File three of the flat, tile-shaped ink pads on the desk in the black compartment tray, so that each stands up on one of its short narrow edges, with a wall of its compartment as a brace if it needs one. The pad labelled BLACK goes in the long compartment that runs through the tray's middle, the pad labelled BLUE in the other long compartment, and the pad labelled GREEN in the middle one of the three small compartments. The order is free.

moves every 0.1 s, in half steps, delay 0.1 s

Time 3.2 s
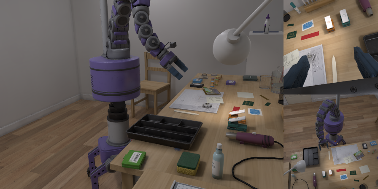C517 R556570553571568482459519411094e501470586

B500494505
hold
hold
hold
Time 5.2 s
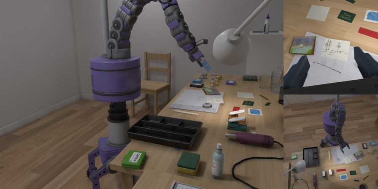C517 R602574620560578518519508402094e543471627

R558502611498470501500
R548500614498470501500
R542498619499470498500
R530500621499472498500e527514565
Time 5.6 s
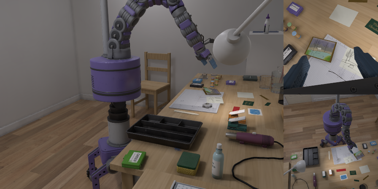C517 R614575645553579530541507409094e552475643

R516498625501472497500
R509496627501470497500
R500498629500470496500
R494500629502470495500
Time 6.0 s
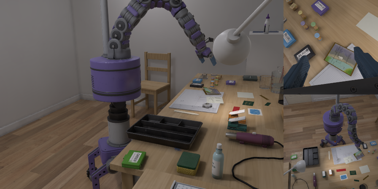C517 R617576673547578541560505420094e554477659

R491500628503470497500
R493502627502470495500
R495504626502472495500
R495504626504472494500e513522555
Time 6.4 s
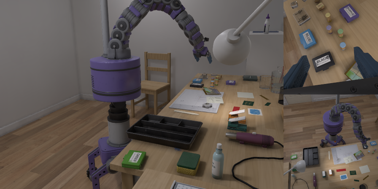C517 R616577701539577551576504436094e555482675

R495504626505470492500e513524551
R493508621503472492500
R496506607504476494500
R496504589504480494500
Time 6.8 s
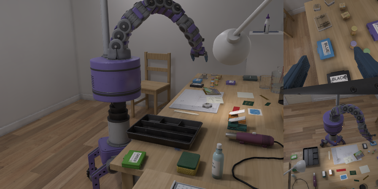C517 R615580728531574560588502453094e557487686

R497502565504484494500
R498500546505488496500
R499500520
hold
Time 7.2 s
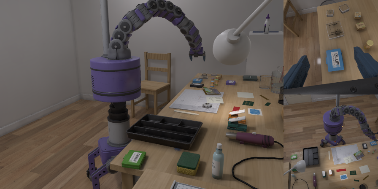C517 R615581740527572565592501461094e558491690

hold
hold
R501496497499500498500
R499496498
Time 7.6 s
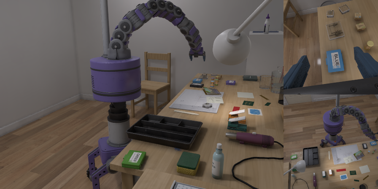C517 R615580740527571565592500461094e558491690

R497510499
R498536501
R501562504
R500580506502502499500
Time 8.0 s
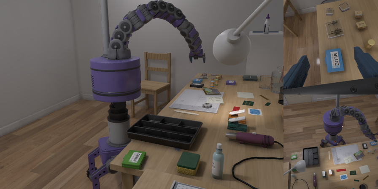C517 R616588740528572564592500461094e561497689

R497590508
R498592505500502500500
R498588501
R496576501
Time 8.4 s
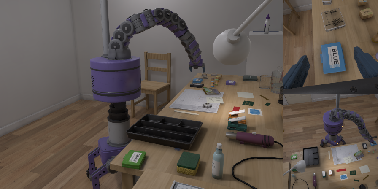C517 R616609742528572564592500460094e565515687

R498560501499502498500
R497548499
R497528499
R497510499
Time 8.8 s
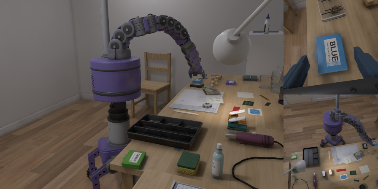C517 R616620742529572564591500459094e567525684

hold
hold
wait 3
R496494500
hold
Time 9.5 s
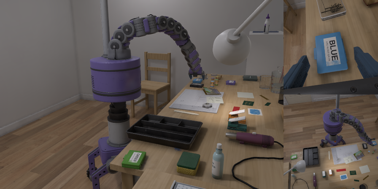C517 R616620742529572564591499459094e567525684

hold
hold
R497514503
R497530503502498499492
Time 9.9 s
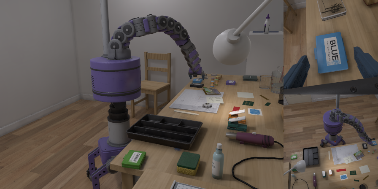C517 R615621742529572564591500459094e568527684

R498530501
R501518497
R497508497
hold
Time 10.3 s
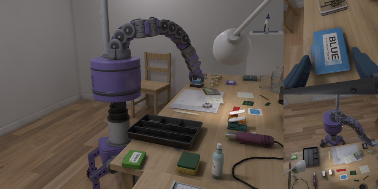C517 R615626743528571565592500460086e569532682

hold
R499496498500500500476
hold
hold
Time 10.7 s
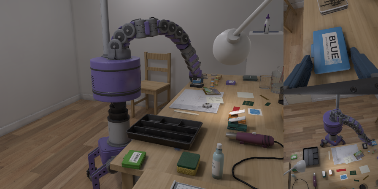C517 R615626742528571565592500460072e569532682

hold
hold
hold
R497494499500500500492
R497480499
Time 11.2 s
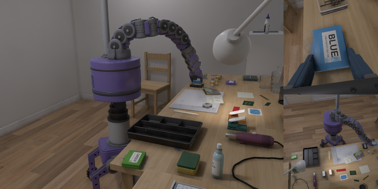C517 R615626742528571564592500460068e569532682

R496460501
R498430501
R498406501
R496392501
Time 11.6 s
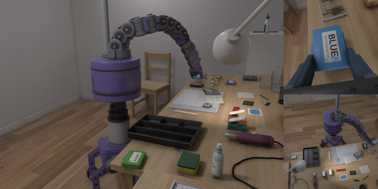C517 R615613742529571564592500460068e566519686

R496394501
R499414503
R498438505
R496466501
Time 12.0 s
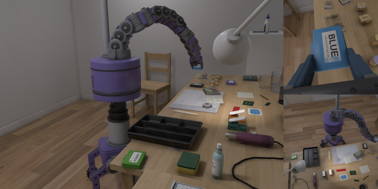C517 R616595743529571564592499460068e561503690

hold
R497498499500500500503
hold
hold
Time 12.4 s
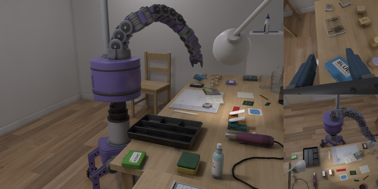C517 R615594743528571564592500460063e561502690

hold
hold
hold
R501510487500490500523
